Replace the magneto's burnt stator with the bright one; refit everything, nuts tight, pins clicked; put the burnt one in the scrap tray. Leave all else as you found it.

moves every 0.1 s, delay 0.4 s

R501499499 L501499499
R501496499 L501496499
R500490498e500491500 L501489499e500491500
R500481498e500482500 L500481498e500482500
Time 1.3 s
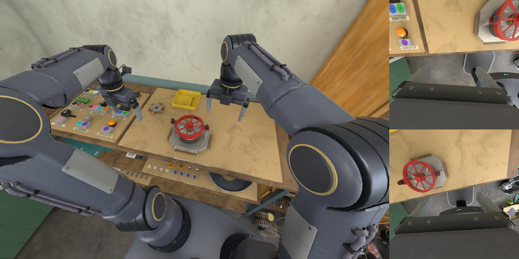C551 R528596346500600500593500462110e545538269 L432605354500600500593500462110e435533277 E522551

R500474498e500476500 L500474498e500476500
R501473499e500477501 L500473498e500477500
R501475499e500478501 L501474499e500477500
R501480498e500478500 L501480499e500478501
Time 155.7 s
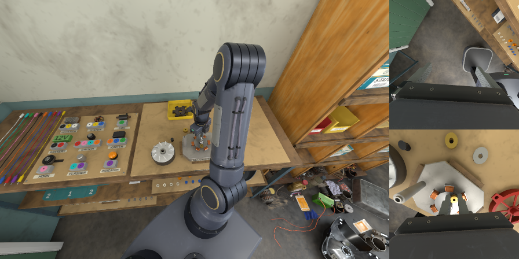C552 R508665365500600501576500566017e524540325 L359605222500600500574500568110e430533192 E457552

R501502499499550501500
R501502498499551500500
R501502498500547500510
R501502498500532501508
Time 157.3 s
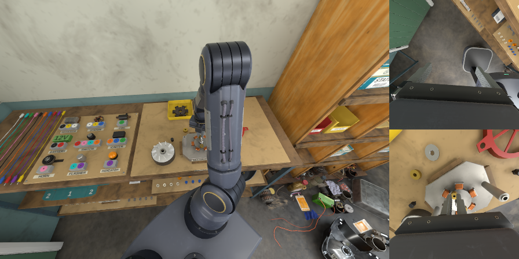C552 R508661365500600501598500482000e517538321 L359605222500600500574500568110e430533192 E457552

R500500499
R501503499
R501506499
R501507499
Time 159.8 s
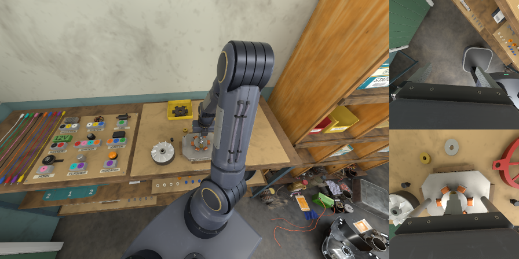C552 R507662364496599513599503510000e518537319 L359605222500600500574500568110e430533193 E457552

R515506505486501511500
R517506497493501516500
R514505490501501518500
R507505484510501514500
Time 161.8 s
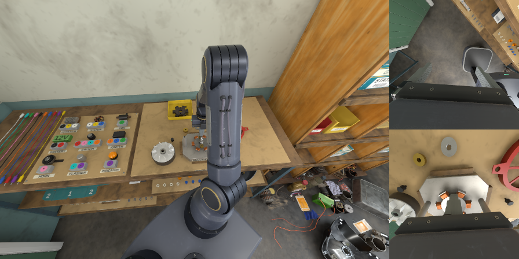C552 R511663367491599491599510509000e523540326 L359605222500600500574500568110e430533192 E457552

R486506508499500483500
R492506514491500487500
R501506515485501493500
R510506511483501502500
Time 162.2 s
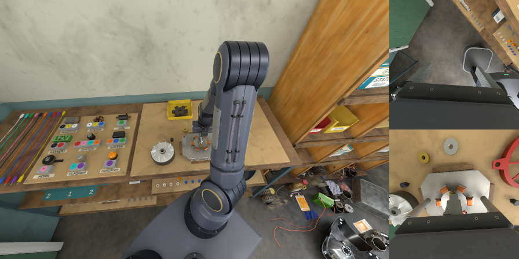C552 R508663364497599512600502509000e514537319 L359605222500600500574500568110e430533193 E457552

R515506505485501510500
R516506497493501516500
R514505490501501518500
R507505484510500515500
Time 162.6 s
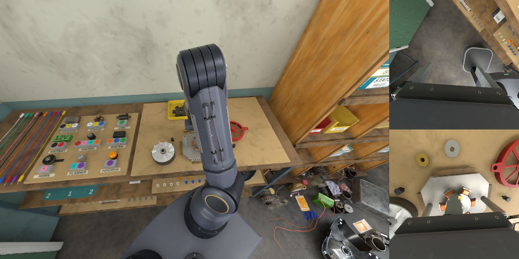C552 R506663368513599498599488510000e505542326 L359605222500600500574500568110e431533192 E457552

R499505483515501508500
R492505486516501498500
R486506491514501490500
R484506500507500485500
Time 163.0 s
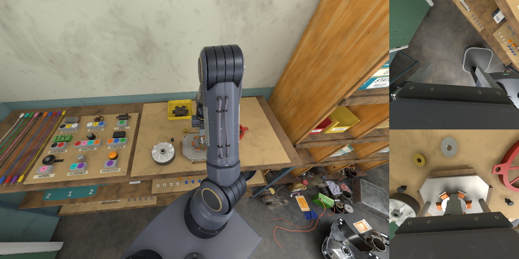C552 R511663367491599492599510509000e521540326 L359605222500600500574500568110e430533192 E457552

R485506508499500483500
R491506513490500487500
R501507514485501492500
R510506511483501502500
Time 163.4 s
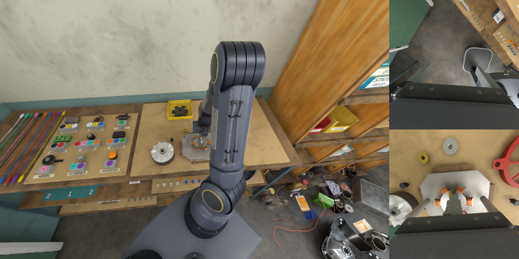C552 R508663364497599513600502509000e513537319 L359604222500600500574500568110e430533193 E457552

R515506506486501511500
R517506498493501516500
R515505490501501517500
R508505483510500514500
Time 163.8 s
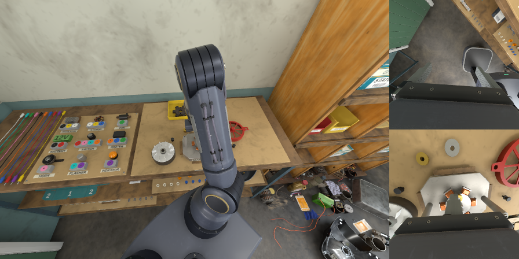C552 R506663368513599497599487510000e504542326 L359605222500600500574500568110e431533192 E457552

R501505482516501508500
R493506484516501498500
R487506488512501490500
R484507495505500485500e442502493
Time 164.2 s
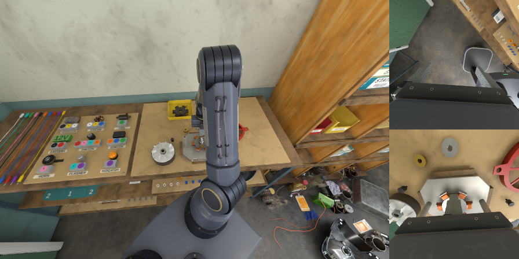C552 R510664368494599490599507509000e517542328 L359605222500600500574500568110e431533192 E457552

R485507504498500483500e432511500
R491507512490500487500
R500507514484501493500
R508507513484501503500
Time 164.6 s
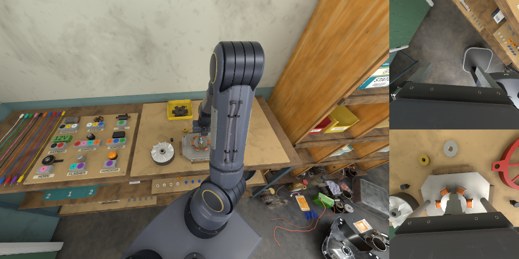C552 R508663364497599513600502509000e511537318 L359604222500600500574500568110e430533192 E457552

R513506508488501510500
R512506499501500511500
R508506490512500507500
R506506488511500503500
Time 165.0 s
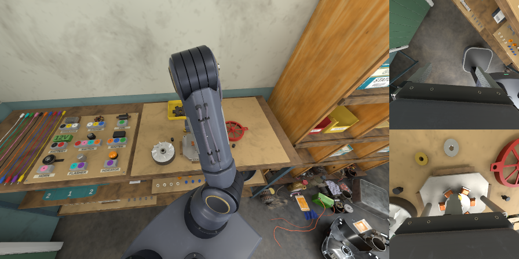C552 R506663367513599500599487510000e500542322 L359605222500600500574500568110e431533193 E457552

R506506488
hold
hold
R500506492503501493500
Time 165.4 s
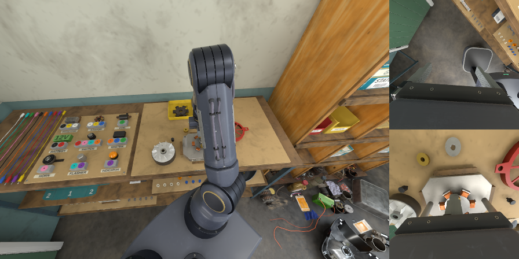C552 R507663368500600497600500510000e511541325 L359605222500600500574500568110e431533192 E457552

R495506495507501488500
R496506500499500488500
R499507505487500494500
R507507507483501503500
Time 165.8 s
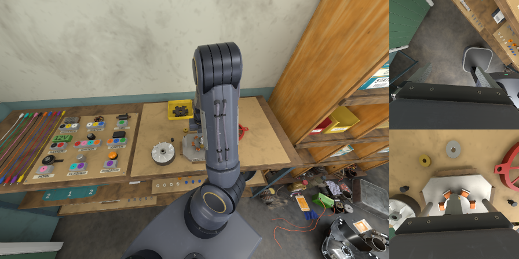C552 R507663367499600503599501510000e512539322 L359605222500600500574500568110e431533192 E457552

R512507506486501511500
R516506499494501516500
R516506493502501517500
R513506487510501513500
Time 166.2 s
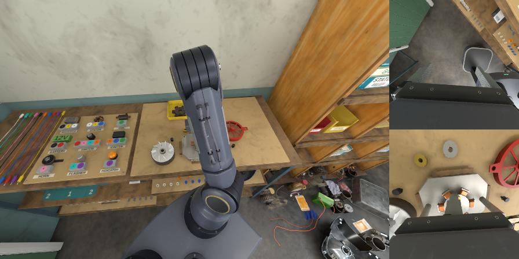C552 R506663368513599497599488510000e502543325 L359605222500600500574500568110e431533193 E457552

R507506483515501506500
R501507482516501497500
R494508485513501489500
R490508490505501484500
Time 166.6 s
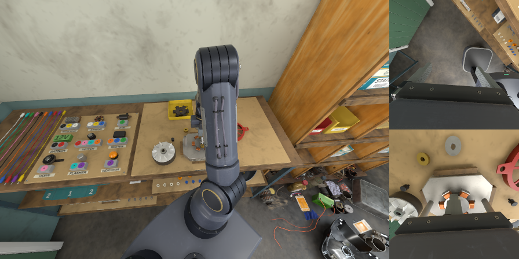C552 R509663368490599492599511509000e519541326 L360605222500600500574500568110e431533192 E457552

R489508494496501484500
R496508496489500495500e476511511
R505508496487500506500e516507520
R508507496491501509500
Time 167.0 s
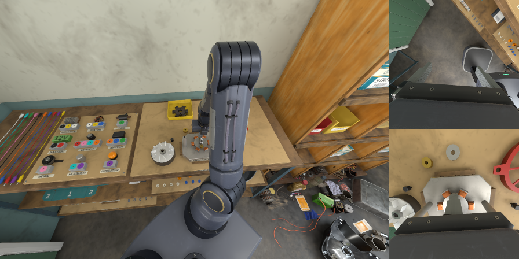C552 R508663366493599514599505510000e517537319 L359604221500600500574500568110e430533192 E457552

hold
hold
hold
R506501496
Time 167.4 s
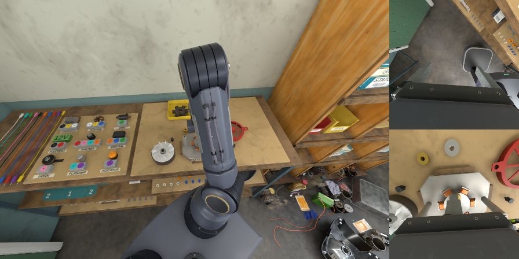C552 R507663366503600504599496510000e507539321 L359605222500600500574500568110e431533192 E457552

R506496496499497499525
R504495498499480499500
R500496500500462500500
R499498501500451500500
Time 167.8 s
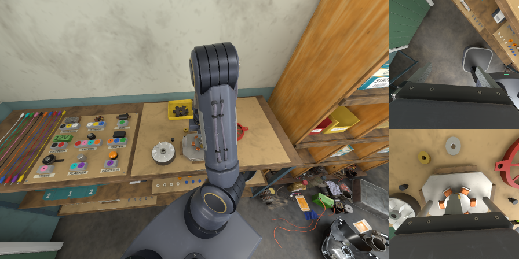C552 R507663366499600502600501510000e511539322 L359605222500600500574500568110e431533192 E457552

R500499500501452500500
R500499500501469500500
R501500499
R500505500
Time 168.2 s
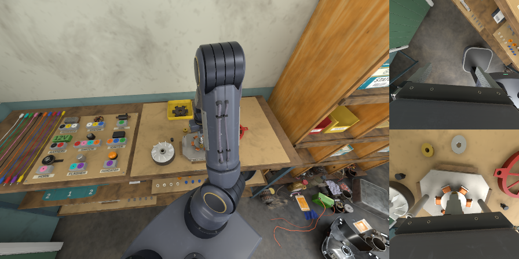C552 R508662365500600500594500535000e514538321 L359604222500600500574500568110e430533192 E457552

R501509499
R501509499
R501506499500500500475
hold
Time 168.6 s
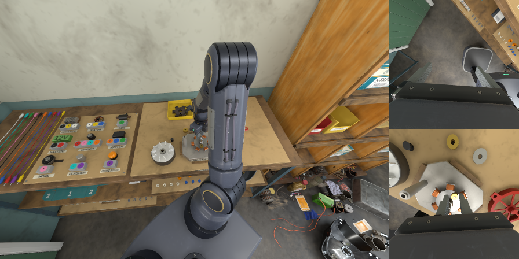C552 R508662365499600501568500573025e518538322 L359604222500600500574500568110e430533192 E457552

hold
hold
hold
hold
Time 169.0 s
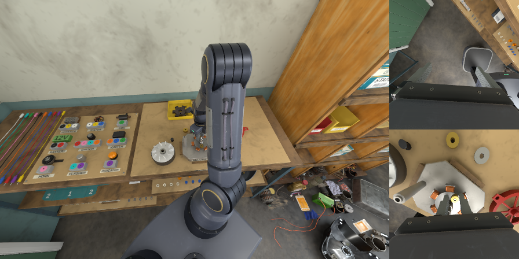C552 R508665365500600501569500573025e517540324 L359605222500600500574500568110e430533192 E457552

R499500499500503500500
R500500499499516500500
R500500499499531500500
R500500498500539501500
R500500498500539501500
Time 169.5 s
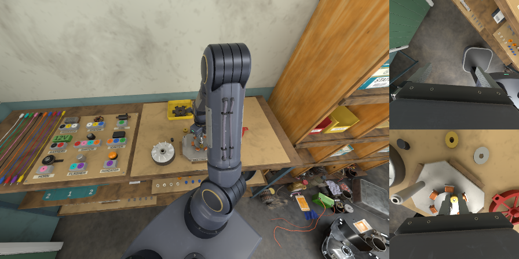C552 R508665365500600501569500573017e517540324 L359605222500600500574500568110e430533192 E457552

R500500498500526501500
hold
hold
hold
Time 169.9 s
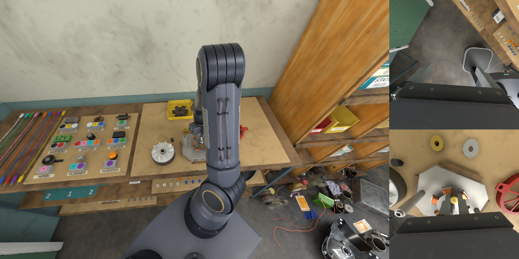C552 R508665365500600501589500545017e514540324 L359605222500600500574500568110e430533192 E457552

R500500498499517500500e490501499
R500500498499530500500
R499500498500525500500
R499500498500511501500
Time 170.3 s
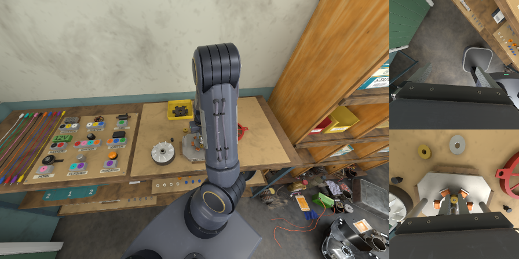C552 R508666365500600501597500524018e512540324 L359605222500600500574500568110e430533192 E457552

hold
hold
R499500498500513501500
R499500498500525501500
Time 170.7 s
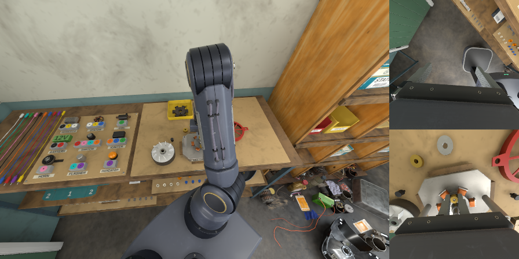C552 R509665365500600501600500497018e508540323 L359605222500600500574500568110e430533192 E457552

R499500499500521500500
hold
hold
R499499499500501501500
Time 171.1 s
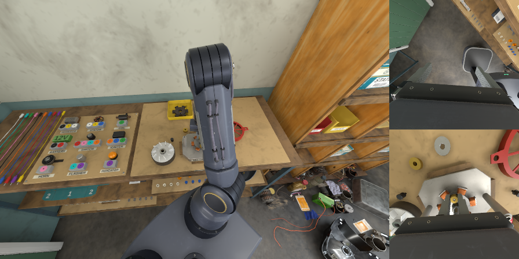C552 R508665365500600501599500489018e507540323 L359605222500600500574500568110e430533192 E457552

hold
R499499499500503501500
R499499499500514501500
R500499499500524501500
R500499499500521501500
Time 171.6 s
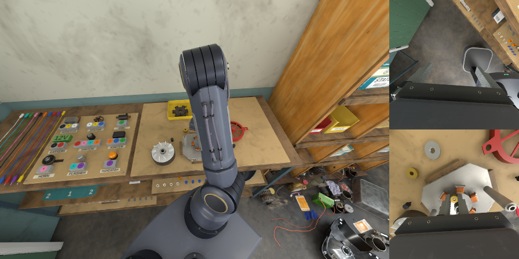C552 R509666365500600501596500472017e505541323 L359605222500600500574500568110e430533192 E457552

hold
hold
R500500500
hold
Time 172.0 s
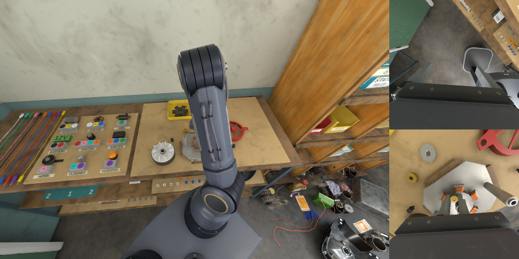C552 R509665365500600500588500453018e503541322 L359605222500600500574500568110e430533192 E457552

R500500500500501500510
R500500500500501500508
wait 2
R501497499
R501486499
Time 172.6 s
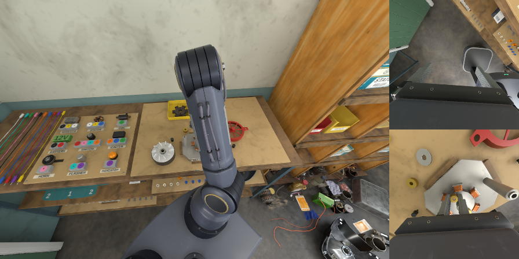C552 R509666365500600500586500449018e503541323 L359605222500600500574500568110e430533192 E457552

R501472499500499500500
R500458499500496500500e511482468
R496452497500493500517e515481463
R482456492500490500500
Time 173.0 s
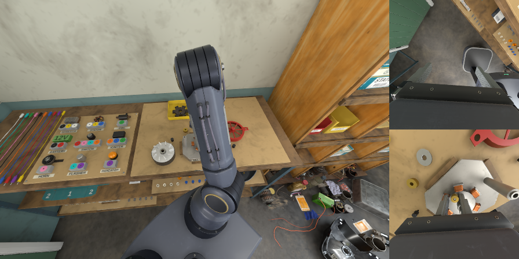C552 R509665365500600500586500449026e503541322 L359605222500600500574500568110e430533192 E457552

R467469486500487500500
R456488482500486500500
R451502480500485500500
R449511479500485500500
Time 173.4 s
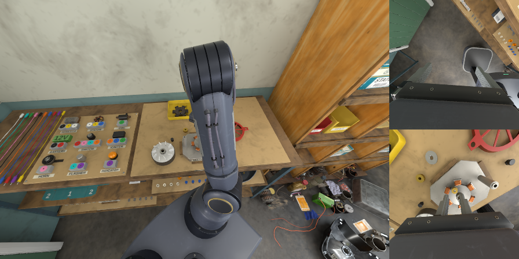C552 R508650365500600501588501453026e507534311 L359605222500600500574500568110e430533192 E457552

R448512479500485500500
R449511479500486500500
R450511480500486500500
R453514481500486501500
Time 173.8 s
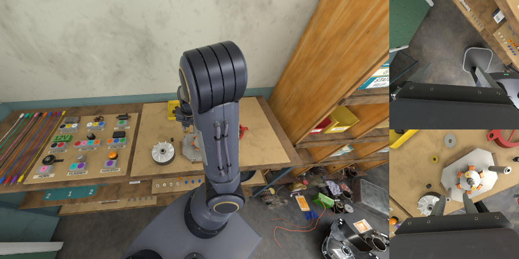C552 R491643358500600501596501471043e506532302 L359605222500600500574500568110e430533192 E457552

R459518484500486501500
R473523489500488501500
R487523495500491501500e481511508
R497515498499495501500
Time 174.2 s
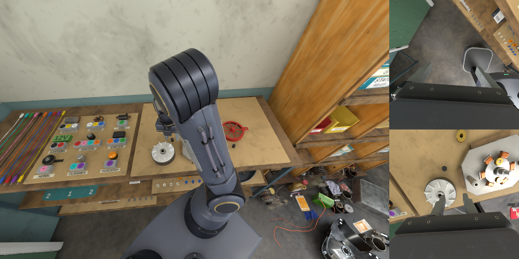C552 R470648350500600501600500491043e495535300 L359605222500600500574500568110e431533192 E457552

R501505499
hold
hold
hold
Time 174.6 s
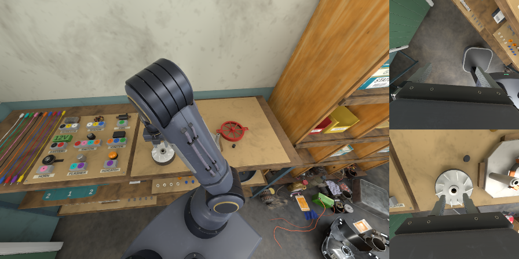C552 R458657345500600501600500508043e485539301 L359605222500600500574500568110e431533192 E457552

hold
hold
R501499501
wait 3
R502509500
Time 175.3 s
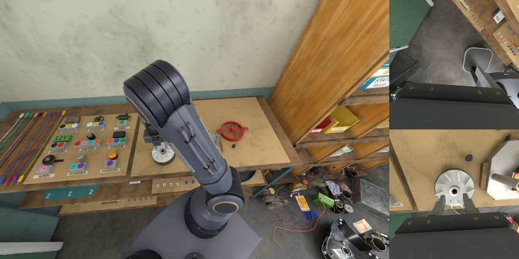C552 R458659345499600500600501510043e484540302 L359605222500600500574500568110e431533192 E457552

R502517500
R501522500
R500520500501500500500
R501516500
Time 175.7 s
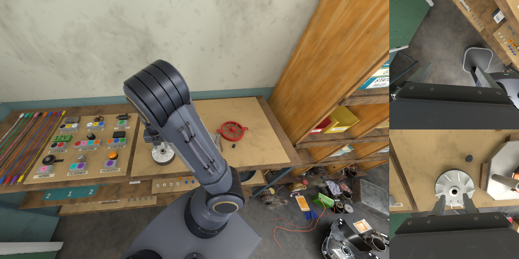C552 R457659345499600500600501510043e484540302 L359605222500600500574500568110e431533192 E457552

R501511499
R502506499
R501502500
hold
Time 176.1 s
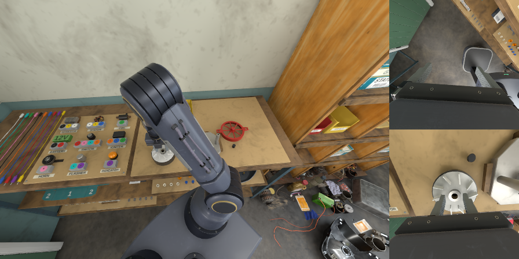C552 R458667345500600501600500510043e479544307 L359605222500600500574500568110e431533192 E457552

R501499500500500500460
R501499500500500500460
R501499500500500500460
hold
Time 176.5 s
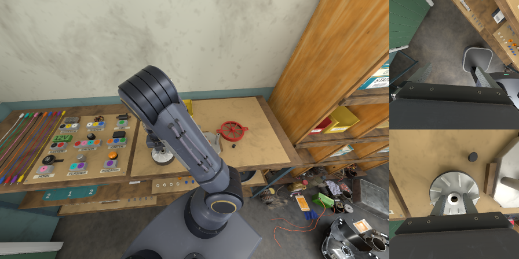C552 R458670345500600501600500510043e478545308 L359605222500600500574500568110e431533192 E457552

R501499499500500500461
hold
R501497499
R501486499
R501471500
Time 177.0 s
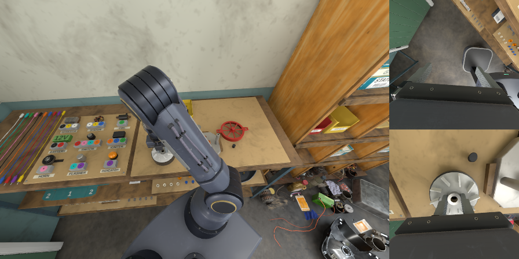C552 R458670345500600501600500510032e478545307 L359605222500600500574500568110e431533192 E457552

R500454500
R502444500
R509440502
R519445504
R533455508e543484491
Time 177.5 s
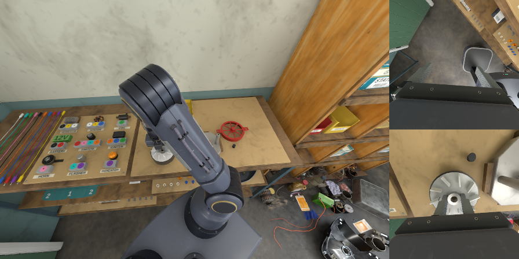C552 R458665345500600501600500510032e481543304 L359605222500600500574500568110e431533192 E457552

R545466511e546487496
R553475512e549491501
R554480512e551494503
R555480513e556498504
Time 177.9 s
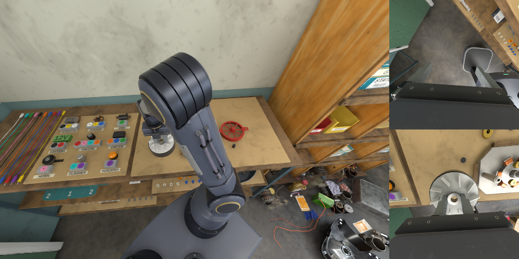C552 R461643346500600501600500510032e496534296 L359605222500600500574500568110e431533192 E457552

R554481512
R544487510
R534493508e535505504
R527495506e506500494
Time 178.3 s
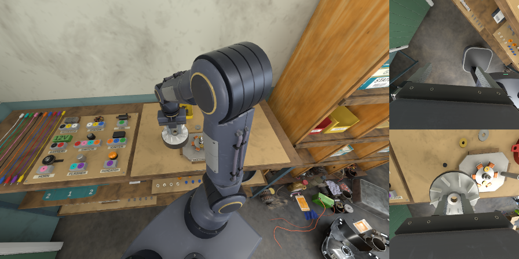C552 R483631351500600501600500510032e521529296 L359605222500600500574500568110e430533192 E457552

R525495505e492497488
R524511505e506503504
R522531505e541518530
R515544503e562533549
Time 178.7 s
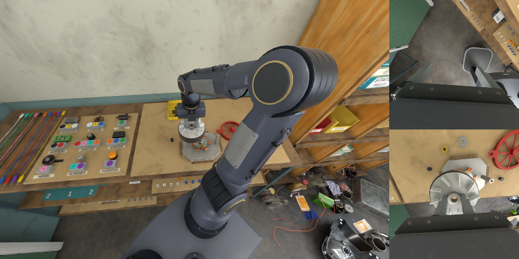C552 R498628355500600500600500510032e537531298 L359604222500600500574500568110e430533192 E457552

R507546503e556539551
R497541501e530532544
R497532499e515524532
R498517499e506513517
